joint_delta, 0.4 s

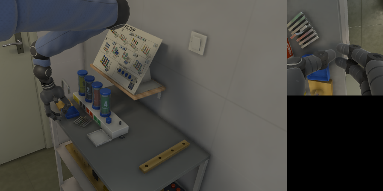R joints 83 10 -121 96 -65 -21 36, 689 14 60, 18 -12 -98, -75 62 -22, 0, tips 0 -10 173, 15 12 176, -15 11 176. Torso joints 917. Base. Camera -124 -708 814, 81 28 -51, 37 -92 8

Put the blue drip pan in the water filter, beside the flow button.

R502439486433505505431515t500491504i500506502m500507503 B500500500
